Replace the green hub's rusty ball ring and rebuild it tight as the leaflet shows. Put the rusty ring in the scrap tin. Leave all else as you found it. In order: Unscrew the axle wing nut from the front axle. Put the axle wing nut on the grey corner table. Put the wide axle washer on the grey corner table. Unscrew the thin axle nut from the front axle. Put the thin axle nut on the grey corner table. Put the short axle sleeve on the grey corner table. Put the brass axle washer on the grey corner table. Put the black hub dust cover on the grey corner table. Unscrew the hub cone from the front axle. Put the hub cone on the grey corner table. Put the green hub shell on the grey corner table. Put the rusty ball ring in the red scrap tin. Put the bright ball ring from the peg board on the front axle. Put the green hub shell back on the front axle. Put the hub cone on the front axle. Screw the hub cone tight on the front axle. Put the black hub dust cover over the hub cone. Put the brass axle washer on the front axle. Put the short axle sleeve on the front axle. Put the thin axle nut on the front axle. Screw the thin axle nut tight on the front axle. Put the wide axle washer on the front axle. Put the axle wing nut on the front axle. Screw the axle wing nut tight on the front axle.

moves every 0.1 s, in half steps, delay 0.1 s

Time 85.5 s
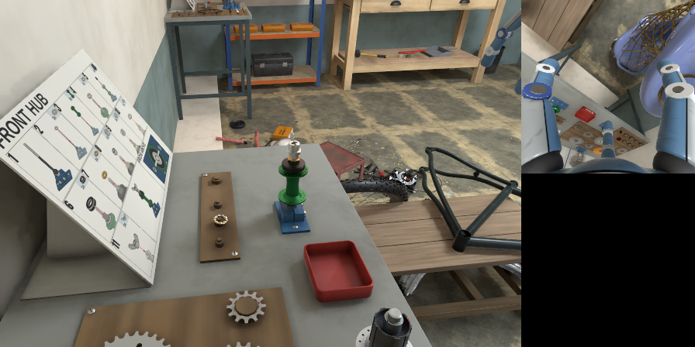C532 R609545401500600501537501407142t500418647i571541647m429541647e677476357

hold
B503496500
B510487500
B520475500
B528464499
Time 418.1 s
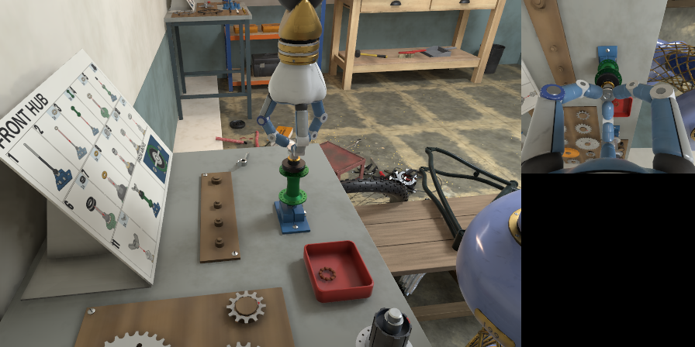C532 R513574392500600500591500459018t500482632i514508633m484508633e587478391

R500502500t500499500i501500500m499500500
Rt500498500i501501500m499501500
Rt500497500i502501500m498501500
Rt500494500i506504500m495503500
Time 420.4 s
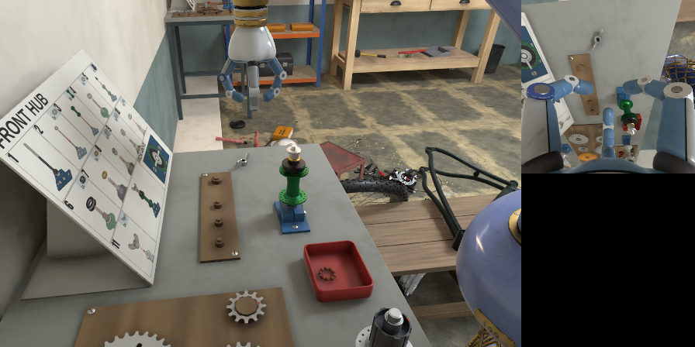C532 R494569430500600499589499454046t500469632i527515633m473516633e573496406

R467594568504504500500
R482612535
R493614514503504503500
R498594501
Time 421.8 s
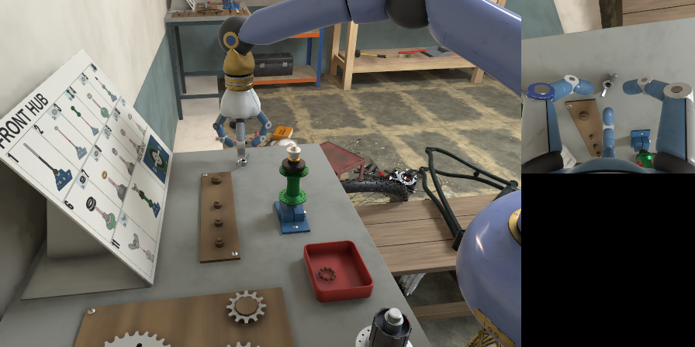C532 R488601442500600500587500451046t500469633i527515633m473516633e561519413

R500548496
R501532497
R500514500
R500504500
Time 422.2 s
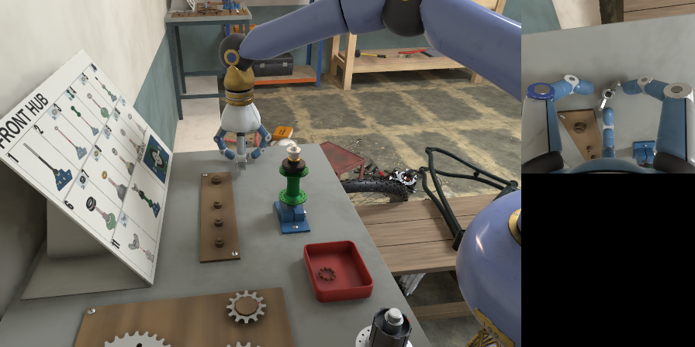C532 R488610441500600500587500451046t500469633i527515633m473516633e560522414

hold
Rt500501500i497499500m502498500
Rt500503500i495498500m504497500
Ri495497500m504497500
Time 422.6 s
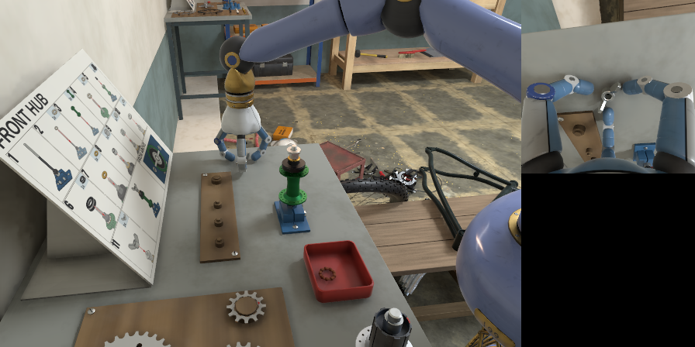C532 R488610441500600500587500451045t500469632i527515633m473516633e560522414

Rt500504500i495497500m504498500
Rt500505500i495497500m504498500
Rt500505500i495497500m504498500
Ri495497500m504498500
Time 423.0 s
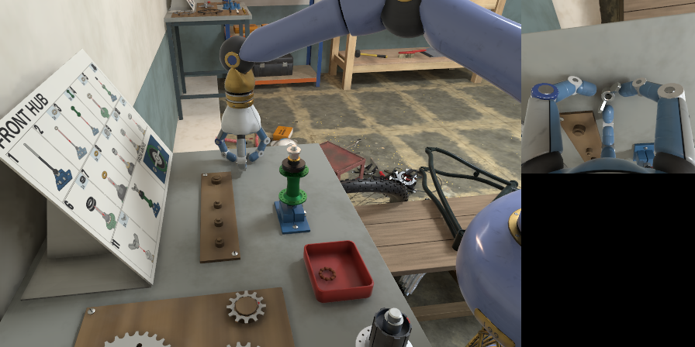C532 R488610441500600500587500451034t500474632i520512633m478513633e560522414

Rt500503500i495497500m504497500
Rt500503500i495497500m504497500
Rt500504500i495497500m504497500
Rt500504500i495497500m505498500
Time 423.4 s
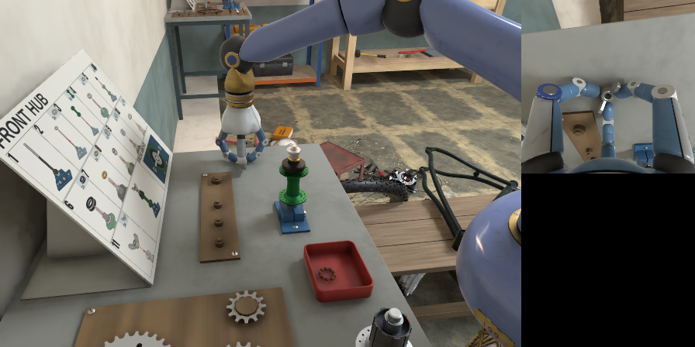C532 R488610441500600500587500451023t500479633i515509633m483510633e560522414

Rt500504500i495497499m505498500
Rt500504500i499499499m505498500
Rt500503498i495497496m505497497
Rt500508493i487493489m512493489
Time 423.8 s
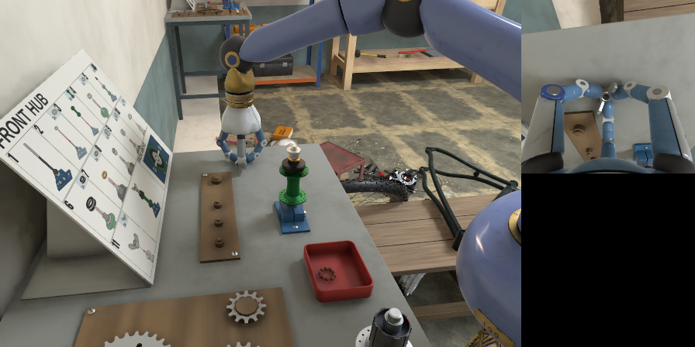C532 R488610441500600500587500451015t500482633i511506634m486508634e560522414

Rt500514489i480489482m519489482
Rt500515490i479489482m519488482
Rt500514490
hold
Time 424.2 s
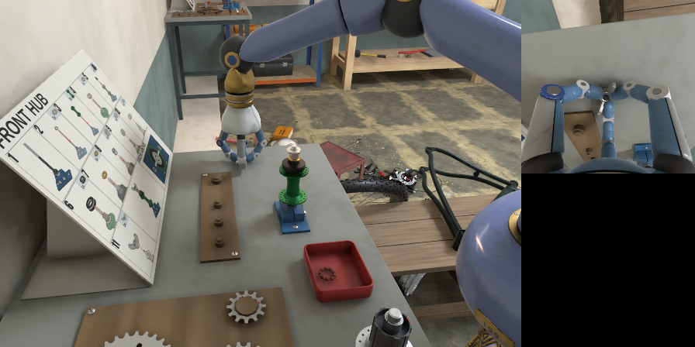C532 R488610441500600500587500451013t500483632i511506632m488507632e560522414

hold
R500490500e503500503
R500478500e505494502
R500466500e506488500
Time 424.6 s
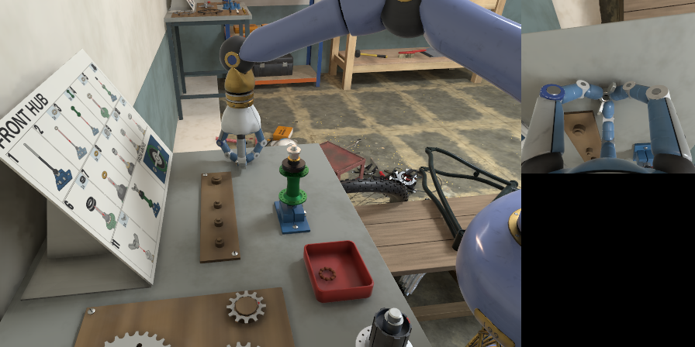C532 R488610441500600500587500451013t500483632i511506632m488507632e561522414

R500456500
R501432502500498500500
R500404500500494500500
R499382498500488500500
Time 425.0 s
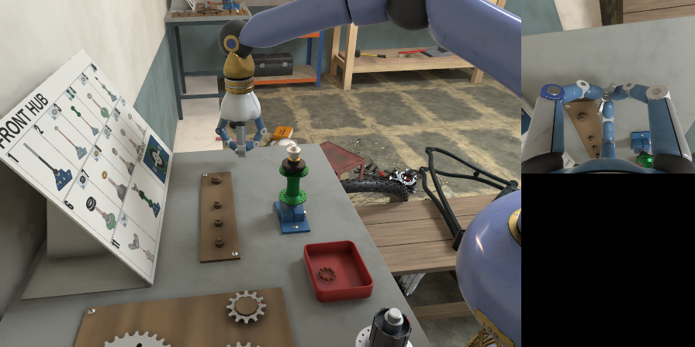C532 R488600442500600500588500452013t500483632i511506632m488507632e562518414

R500374496499484498500e511472489
R509378479499482498500e522474500
R522388459499480498500e539466506
R538420424499478498500e559446502
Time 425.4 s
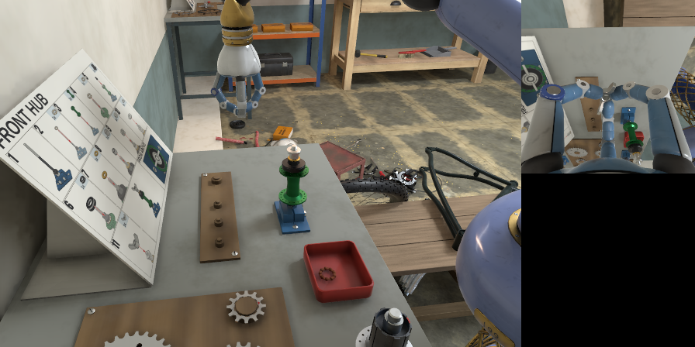C532 R489575440500600500592500461013t500483632i511506632m488507632e565511412

R550454400499478498500e571436495
R559478385499478498500
R561488380497478499500
R559494381497478499500
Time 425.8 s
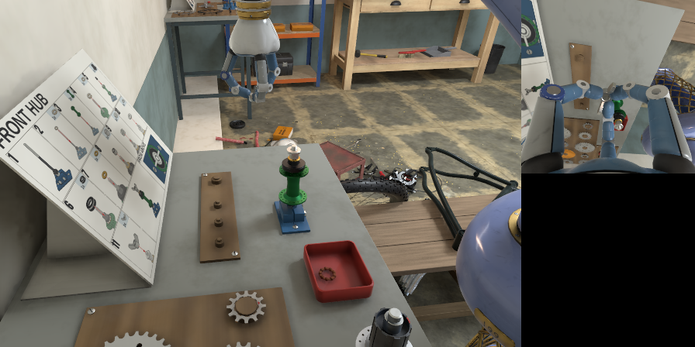C532 R498563421500600501597501476013t500483632i511505632m487507632e579497411

R560498382497480499500
R553510396497484497500e539468480
R542522418495490498500
R523532452495494498500
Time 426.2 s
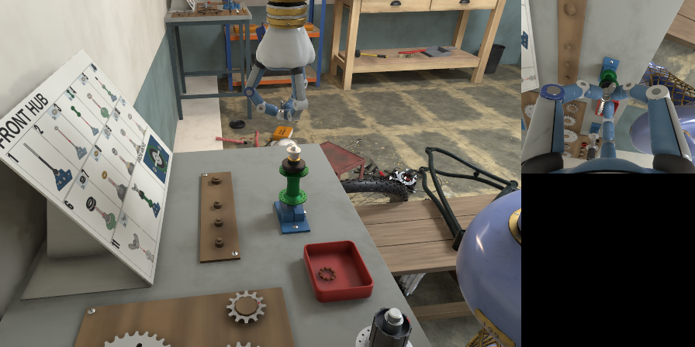C532 R510563398499600502599501490013t500483632i511505632m487507632e590487405

R509532481
R502524495
R499512498
R500506500
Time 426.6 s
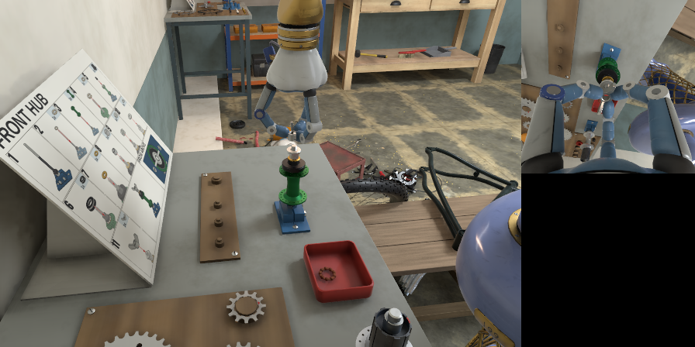C532 R513569392500600500600500493013t500483632i511505632m487507632e591487405

R500502500
hold
hold
R500500500
hold
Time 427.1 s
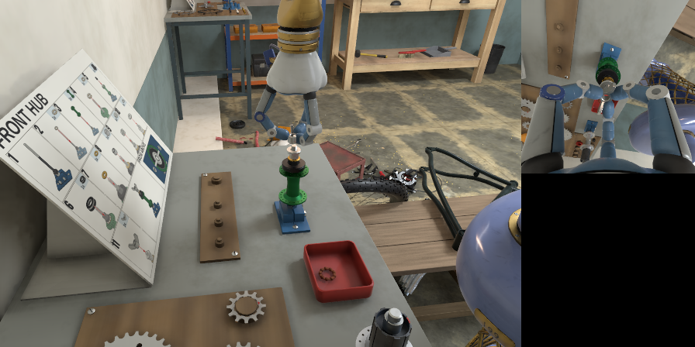C532 R513570392500600500600500493013t500483632i511505632m487507632e591487405

hold
R503502501
R503506503
R503508501
R502508499
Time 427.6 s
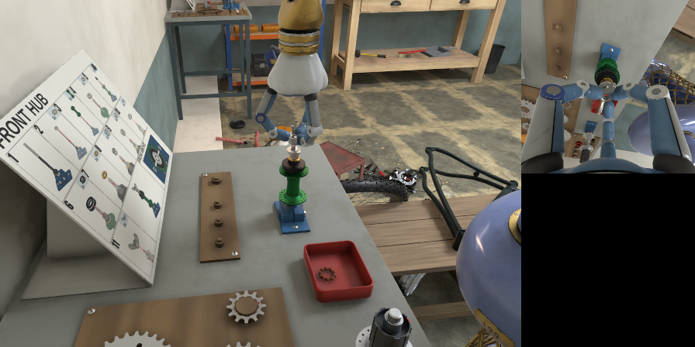C532 R514571392500600500600500493013t500483632i511505632m487507632e591487405

R502508499t500515489i479491482
R500508500500506500500
R500506500500544500500
R502502499503584501500
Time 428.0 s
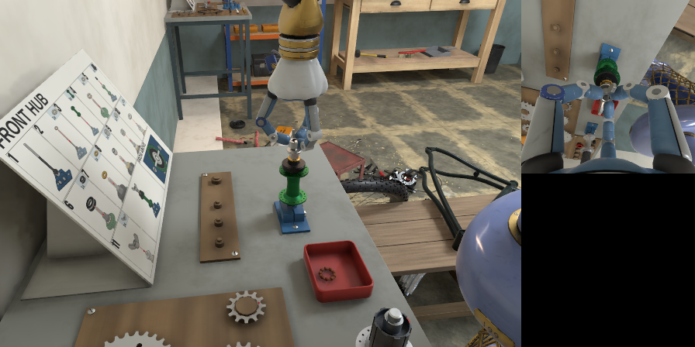C532 R514572392500600499599500488013t500483631i511506632m488508632e590487406

R501502497503604501500
R499502498500610500500
R500500500500612500500
R500500500500610500500e491480463
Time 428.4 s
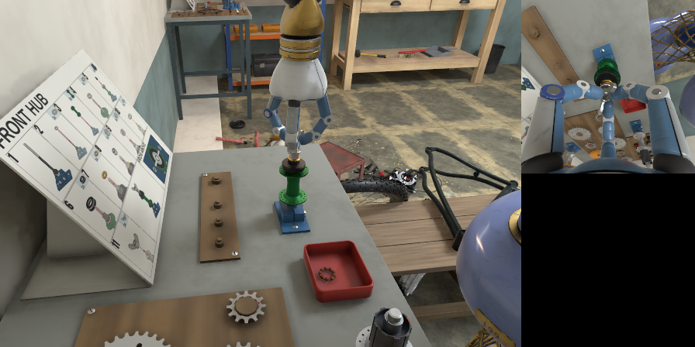C532 R514572391500600500566500425013t500483631i511506632m488508632e590481397

R498500501500610500500
R498500501500602500500
R498496501502566499500
R499492503500528500500
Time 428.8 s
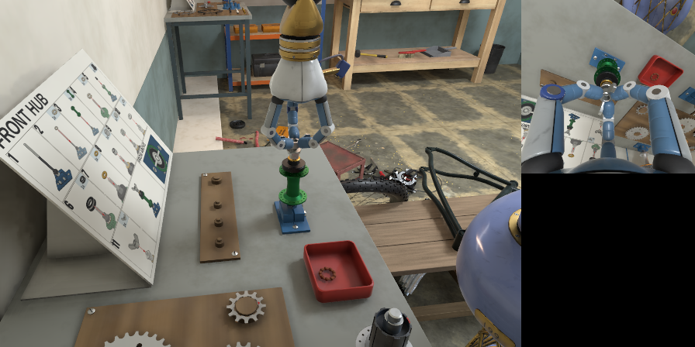C532 R513572391500600500498500400013t500484632i511506632m488508632e588477389

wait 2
Rm518486482
hold
Rt500510492i483492486m515489487
R501496502t500504497i494497496m506496496
Rt500499500i501500500m500501500
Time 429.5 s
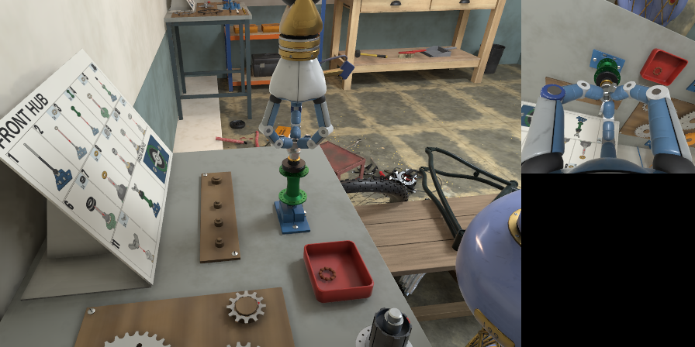C532 R513572391500600499492499400013t500484632i511506633m488508632e588477388

Ri501501500m499501500
R499494503t500497500i502501500m499501500
R498492501t500497500i502501499m498500499
R499490498t500494500i506503499m495501499
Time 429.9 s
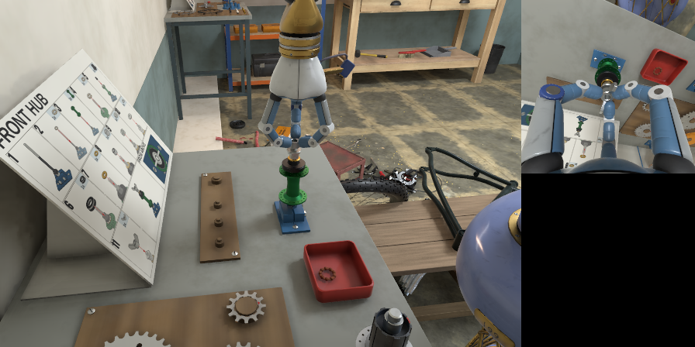C532 R513572391500600500492500400017t500482632i513508633m486510633e588476388

R498490490t500490501i512506499m489504499
R497492482t500487503i515508501m484508501
R498492479t500486507i516509508m484509508
R501490482t500487511i513508511m488507511
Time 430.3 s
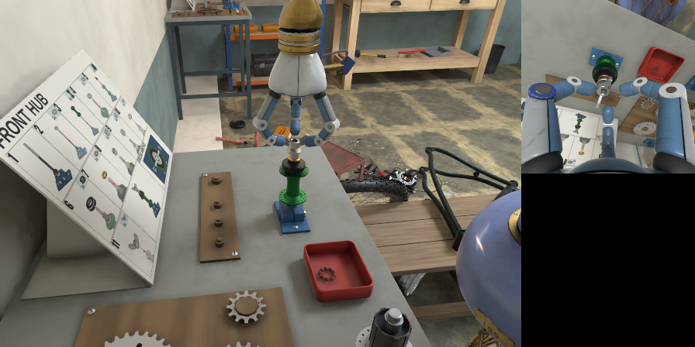C532 R513570389500600500493500400043t500470634i525514633m474515633e588476387

R513492484t500492507
R527496482
R528500473t500498501
R519500466t500500499
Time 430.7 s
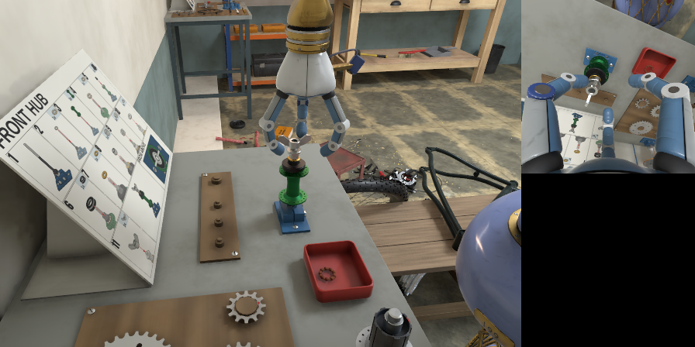C532 R517569385500600500493500400065t500460643i535521643m464521643e591474383

R499500461t500500499
R487500462t500502500
R474500469500498500500
R466500481e470516521
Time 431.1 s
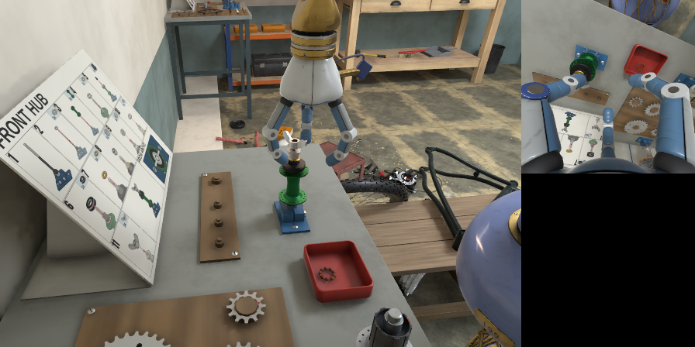C532 R516569378500600500493500400068t500457643i535521643m464520643e591472379

R462500496t500504500
R460500512
R469500524500498500500
R480502534
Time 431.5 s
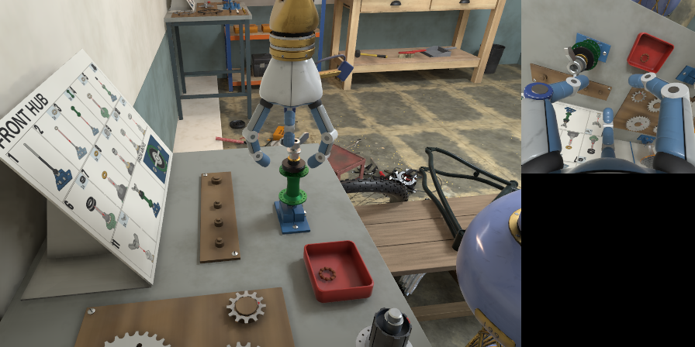C532 R509569378500600500493500400065t500461643i535521643m464520643e585475384

R496502538
R510500539t500497500
R524500531t500496500
R535500522t500495500
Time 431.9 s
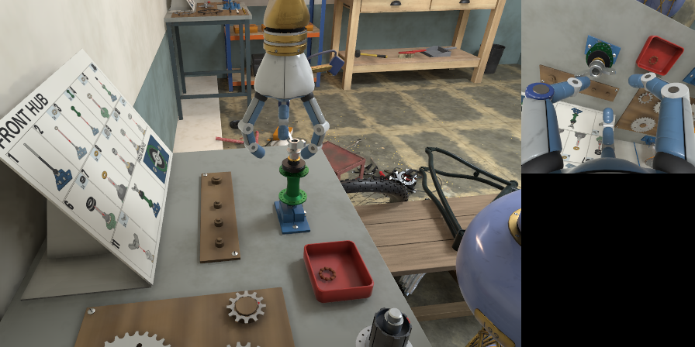C532 R508569385500600500494500400064t500462643i535521643m464520643e584477387

R542500507
R539500490t500497501
R531500476
R521500467t500499500
